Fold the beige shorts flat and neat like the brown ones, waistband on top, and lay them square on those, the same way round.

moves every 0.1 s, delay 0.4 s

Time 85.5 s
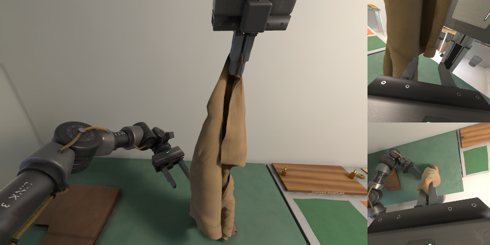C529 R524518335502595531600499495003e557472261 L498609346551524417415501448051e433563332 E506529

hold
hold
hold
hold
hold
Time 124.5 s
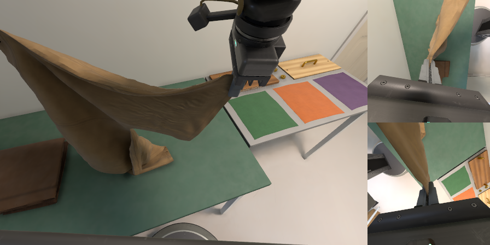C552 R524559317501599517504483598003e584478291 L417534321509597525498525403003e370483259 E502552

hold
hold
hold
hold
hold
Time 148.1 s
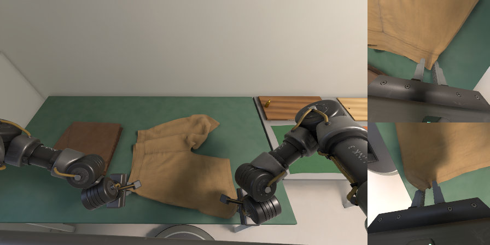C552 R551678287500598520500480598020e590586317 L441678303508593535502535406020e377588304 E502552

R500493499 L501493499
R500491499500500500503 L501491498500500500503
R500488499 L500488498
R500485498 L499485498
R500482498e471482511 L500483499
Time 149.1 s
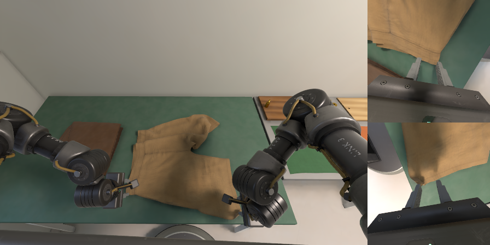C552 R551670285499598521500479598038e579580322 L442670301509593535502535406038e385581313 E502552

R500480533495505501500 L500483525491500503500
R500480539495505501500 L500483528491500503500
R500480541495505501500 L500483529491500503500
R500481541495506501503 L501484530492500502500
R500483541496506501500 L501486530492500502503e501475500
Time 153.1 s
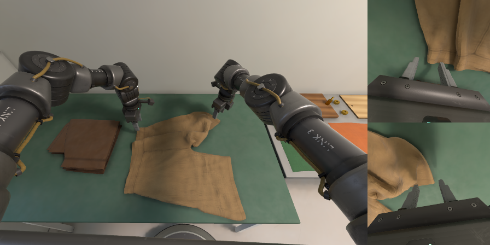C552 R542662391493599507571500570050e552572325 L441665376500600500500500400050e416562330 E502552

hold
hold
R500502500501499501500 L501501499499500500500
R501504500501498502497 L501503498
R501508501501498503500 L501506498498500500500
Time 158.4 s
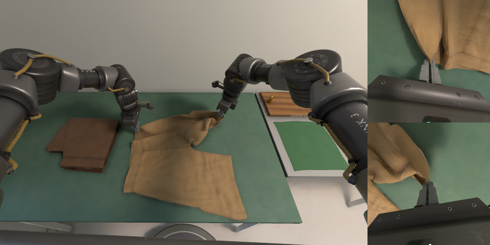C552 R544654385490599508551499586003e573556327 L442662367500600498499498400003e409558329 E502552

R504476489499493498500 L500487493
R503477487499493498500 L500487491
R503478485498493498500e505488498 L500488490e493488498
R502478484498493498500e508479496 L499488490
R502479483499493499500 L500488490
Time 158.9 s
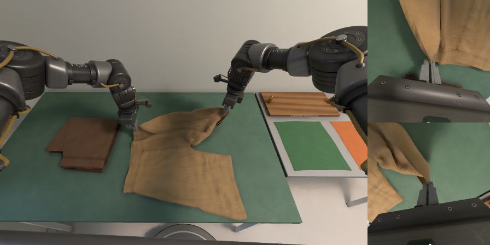C552 R546641380493600507540497592003e579545326 L442655364500600500499500400003e404553328 E502552

R502478483499493498500 L500488489
R502478483499493498500 L500487489
R502478483499492498500 L500489489
R502478483499492499500 L500489489
R502478483498493498500 L500488489
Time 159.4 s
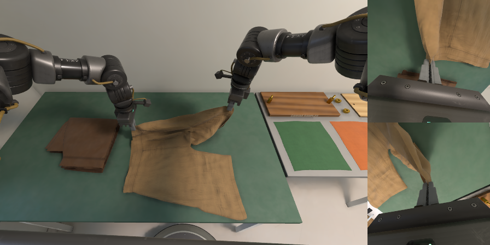C552 R548631373495600504529497596003e583536325 L442649359500600500499500400003e401549327 E502552

R501479484498494498500 L500488489
R501480485498494498500 L500490490
R501483487499494499500 L499491492
R502486489499495499500 L500492493
R502489491499496499500 L500494494
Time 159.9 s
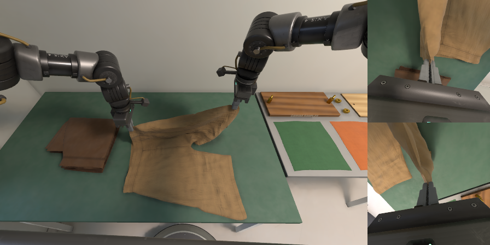C552 R548620364498600502517498599003e588526321 L442643354500600500499500400003e397545325 E502552

R501491493 L500495495
R500493495500498500500 L500497497
L500498498
hold
hold
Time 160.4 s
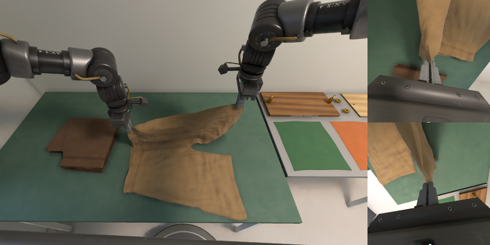C552 R549612358500600500508500600003e590519319 L442639350500600500499500400003e394542324 E502552

hold
hold
hold
hold
hold
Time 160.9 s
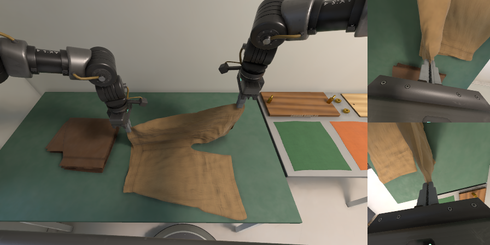C552 R549611358500600500507500600003e591518318 L442639349500600500499500400003e394542324 E502552

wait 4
R500498498 L500499499501500500500
R500497498500499500500 L500498498
R500494497 L500497497
R500493496 L500497497501500500500
R501491494499499500500e500490496 L500496496
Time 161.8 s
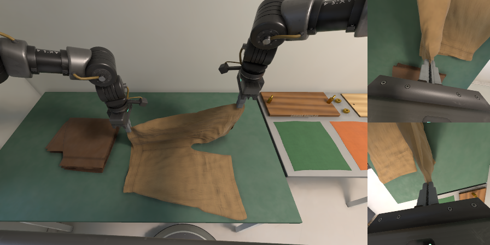C552 R549611357500600500507500600003e591518318 L442639349500600500499500400003e394542324 E502552

R501490493499498499500 L500495495501500500500
R500488492500497500500 L500494494502499500500
R500487492500498500500 L500494492
R501487491500498500500 L500494492502500500500
R501488490500498500500 L500495492502500500500
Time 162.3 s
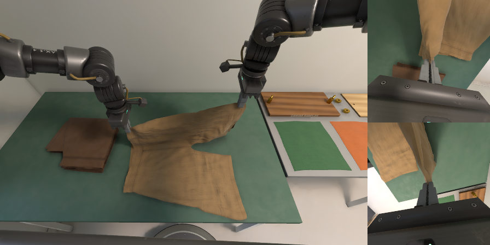C552 R549608356500600500505500600003e592516317 L442637348500600501499501400003e393541323 E502552

R501493488500498500500 L500497491502500500500e498495498
R501497487500498500500 L500500490502500500500
R501503484 L500503488503500500500
R500508482 L500506487503500499500
R500513480501500500500 L500508485503500499500
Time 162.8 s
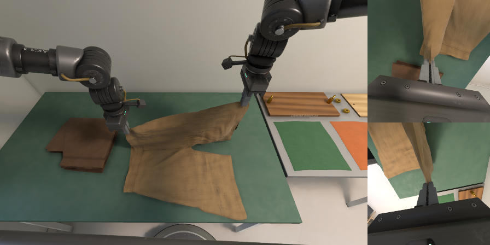C552 R549602351500600500501500600003e593511314 L442635344500600505500505400003e391539322 E502552

R501516479 L500509485503500499500
R502517478 L500511484503500499500
R502518478501500500500 L500511484503500499500
R501518478 L500511484503500499500
R501517478e504507501 L500510485504500499500
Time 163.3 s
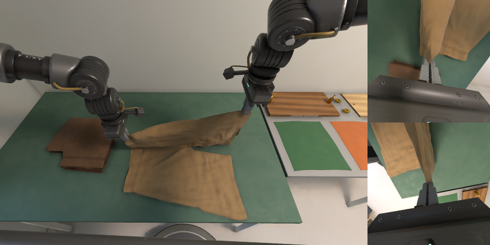C552 R550606343500600501500499600003e598512313 L442637337501600510500510400003e389540321 E502552

R501517478501500500500 L500510485504500499500
R501517478 L500510485503500499500
R501516480 L500510486503500499500
R501514483501499500500 L500508488503500499500
R501511486 L500507490502500499500
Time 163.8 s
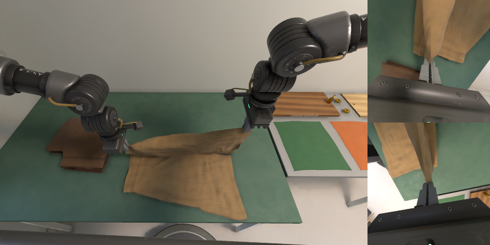C552 R550616330501600503500497600003e602517313 L442643329503599517500517401003e386546320 E502552

R500509488 L500506492
R500507491 L500504494501500500500
R500505494 L500503495
R501502497 L500502497501500500500
hold
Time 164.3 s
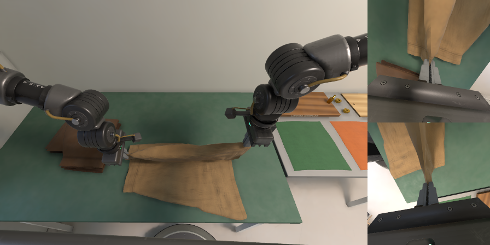C552 R551623322500600504500496600003e603522315 L442647323505598520501520402003e386551320 E502552

hold
L500499500
hold
hold
R500500499
hold
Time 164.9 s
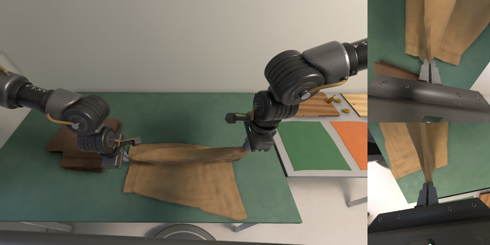C552 R551624320500600504500496600003e603523315 L442648322505598521501521402003e386552320 E502552

R500502498 L500501499
R500505495501500500500 L500502498
R500509491 L500504496501500499500e500502499
R500513488 L500505494
R500517484 L499507492502500499500
R500521481501500500500 L500509491
R500523478e492519508 L500511490
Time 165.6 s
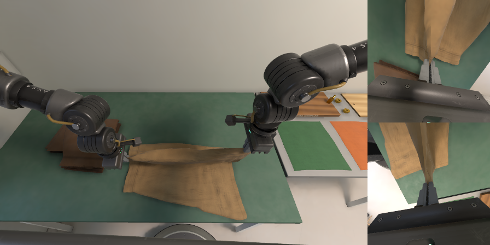C552 R551625319500600505500495600003e603524315 L442649321505598521501521402003e386552320 E502552

R500524478501500500500e490519509 L500510490502500500500
R500524478501500500500e489523509 L499510489502500499500
R500524478 L500510490502500499500
R500524477501500500500 L500511490
R500523478501500500500 L500511490502500499500
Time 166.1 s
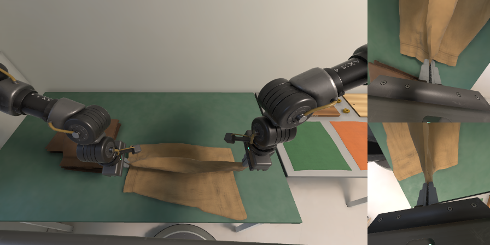C552 R551636310500600506500494600003e600532319 L442653317506597523501523403003e387556320 E502552

R500524478501500500500 L500511489
R500524478501500500500 L499510490502500499500
R500523478501500500500 L499510490
R500523478501500500500 L499510490502501500500
R500524478501500500500 L500510490
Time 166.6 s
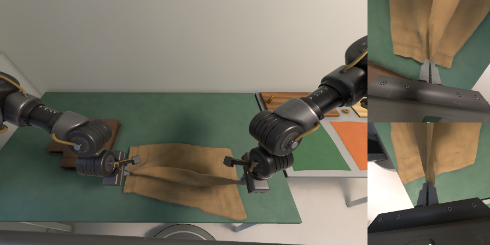C552 R551650298500600508500492600003e593549323 L442660311507596527501527404003e386566319 E502552

R501524478501500500500e482532501 L501510489502500499500
R500521480501500500500e482530499 L500510491
R500518482501500500500e484527498 L499509492501500499500
R500514486 L500506494501500500500
R500511490 L501504495
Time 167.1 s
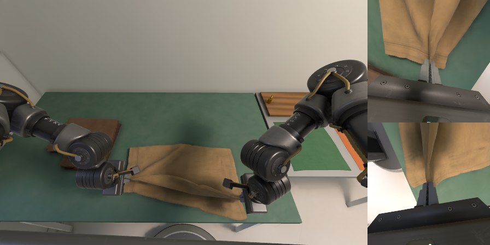C552 R551662286500600510500490600003e585566324 L442665306508595529501529404003e386573317 E502552

R501507494 L501502497501500500500
L500501499
hold
hold
hold
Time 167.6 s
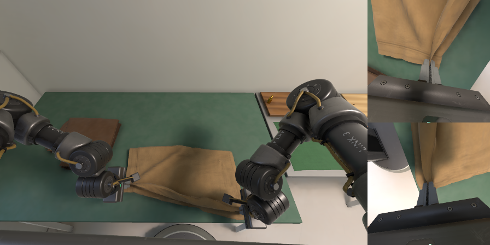C552 R551669280500599511500489599003e580576323 L442668304509595531501531405003e386577315 E502552

hold
hold
R500500500500500500514 L500500500500500500513
hold
hold
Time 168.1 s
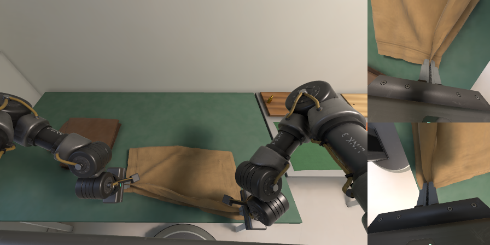C552 R551669280500599511501489599003e580576323 L442668304509595531501531405003e386578315 E502552

hold
hold
hold
hold
hold
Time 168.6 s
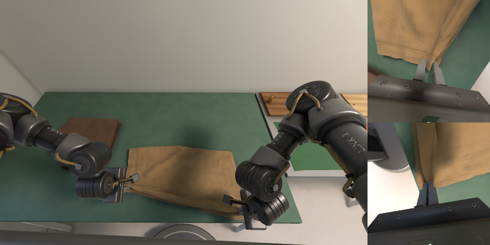C552 R551669280500599511501489599003e581576323 L442668304509595531501531405016e386578315 E502552

R500500500500500500517 L500500500500500500517
hold
hold
hold
hold
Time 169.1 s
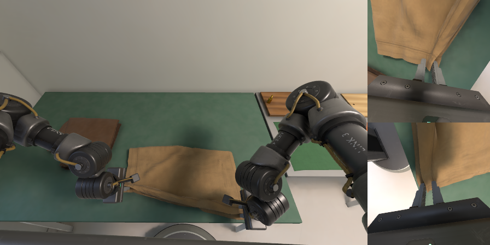C552 R551669280500599510500490599031e581576323 L442668304509595531501531405016e385578315 E502552

hold
R500499499500500500511 L500499499500500500511
hold
R500498498 L500498498
R500496498499500500500 L500496498499500500500
R500495499498500500500 L500494498497500500500
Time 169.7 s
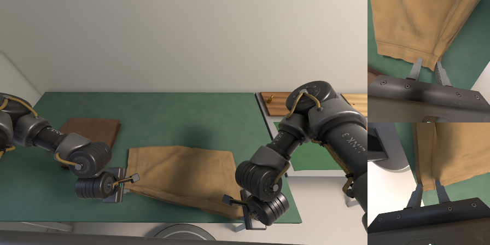C552 R551669280500599510501490599034e580576323 L442668304509595531501531405040e385578315 E502552

R501493499496500500500 L499492499496500500500
R501490499494500500500e520490498 L498489499495500500503
R501487500493500500500 L498485499494501500500
R502485500492499500503 L498483498493501500500
R503482503492498500500 L497481500494502501500
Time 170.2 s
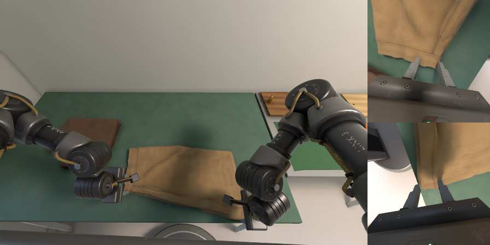C552 R551667279500600509501491600045e582574323 L442666303509595529501529404044e386575316 E502552

R504481505492497500504 L495481502495503501500
R505480507493496501500 L494481503495504501500
R506480507494496501500 L494481503495504500500
R505482507495497500500 L496483503496504500503e492478496
R504486506496497500500 L497486503497503500500
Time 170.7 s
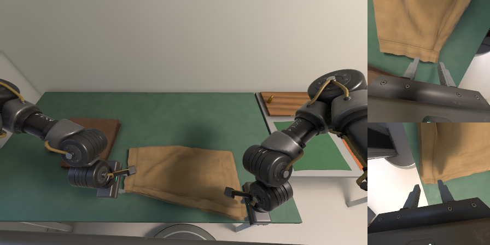C552 R552659280500600495499505600049e593563322 L441658302509598519499519402047e384563318 E502552

R503490505497498500500 L497490502498502501500
R503493504498498500500 L498493502
R502496502499499500500 L499496501499501500500
hold
hold
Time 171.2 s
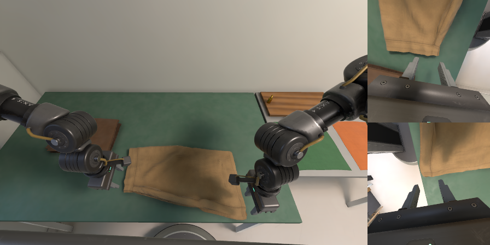C552 R555651283500599486493514599049e602553320 L438650304509599511493512401050e380554316 E502552

hold
R500500500 B500500501
B500500510
B500500525
L499500499 B500500543
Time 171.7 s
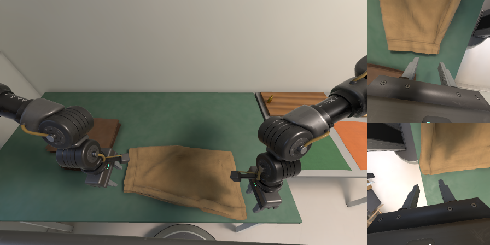C552 R555649284500599485491515598049e603552320 L438648304509599510491511401050e379553315 E502552

R498499501 B500500557
L498501499 B500500567
B500500572
B500500571
L500499499 B500500567
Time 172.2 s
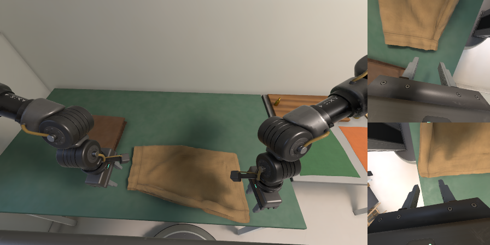C552 R555649284500599485491515598049e600552322 L438648304509599510491511401050e376553312 E502552

B500500556
B500500543
L501500501 B500500527
L502500501
R502501499
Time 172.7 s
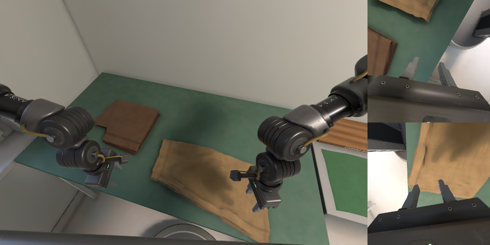C552 R555649284500599485491515598049e601552321 L438648304509599510492511401050e377553313 E502552

L502499500
hold
hold
hold
E496500
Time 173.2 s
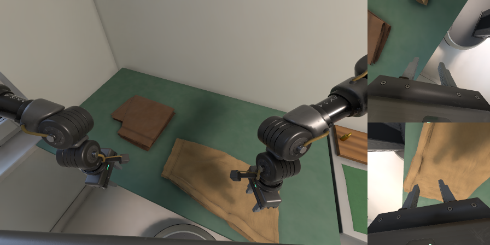C552 R555649284500599485491515598049e603552319 L438648304509599510492511401050e379553315 E502552

E477502
E452505
E434507
E437506
hold
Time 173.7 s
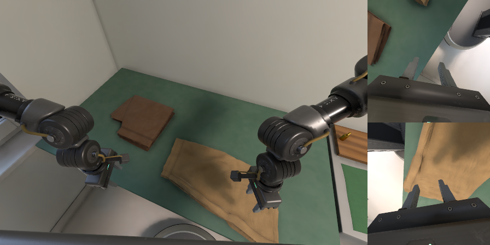C552 R555649284500599485491515598049e603552320 L438648304509599510492511401050e379553315 E502552

hold
hold
hold
hold
hold
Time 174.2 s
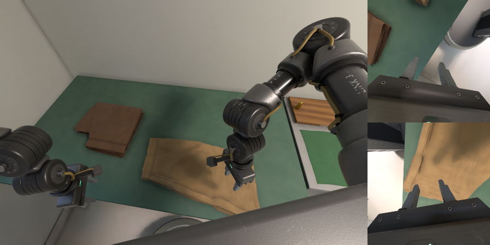C553 R539649298504599486465515592049e574551345 L420648285506599512519511402050e360552280 E487553

hold
R497500501500499500500
R494500503500498500500
R489500504501496501500
R485499505501494501500
R480499506501493501500
R476499509501492501500
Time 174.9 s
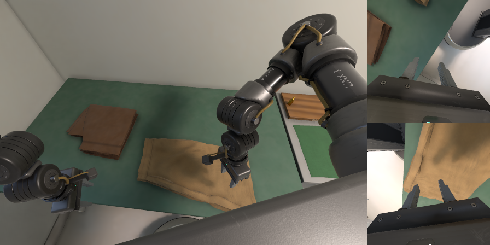C553 R537649299505599486463515592049e571551346 L419648284506599512520511403050e359552278 E486553

R472499510501490502500
R468499511501489502500
R467499512502489502500
R466499512502489502500
R466499512502488502500
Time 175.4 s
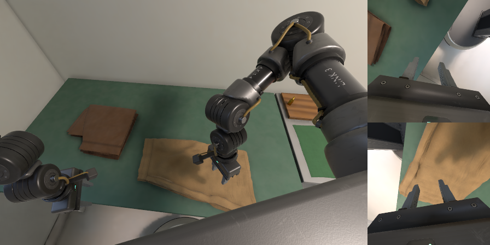C553 R527649302505599488452513587049e562550347 L419648284506599512520511403050e360552278 E486553

R467499512501488502500e474495497
R467499512501488502500e475493497
R468499512502489502500
R468500511502489502500
R468500511502488502500
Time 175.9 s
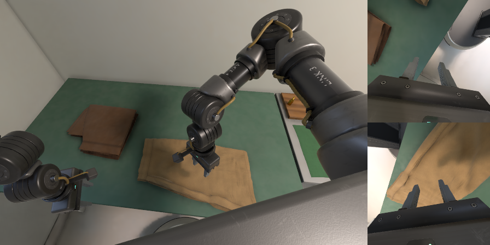C553 R510648308504600491435509575049e548548346 L419648284506599512520511403050e360552278 E486553

R469502510501488502500
R470503510501488501500
R471504509501488500500
R471505509501487499500
R471506509500486499500
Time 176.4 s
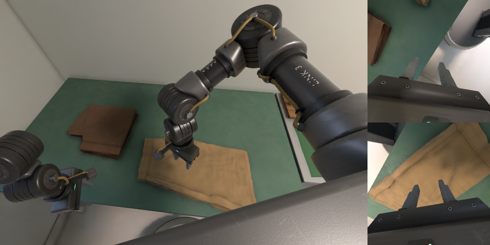C553 R494648314502600494420505560049e536547344 L419647284506599512520511403050e360552278 E486553

R472506509500486499500
R472506508501487499500e470499487
R472506508501487499500
R472506508501487499500
R473507508501487499500
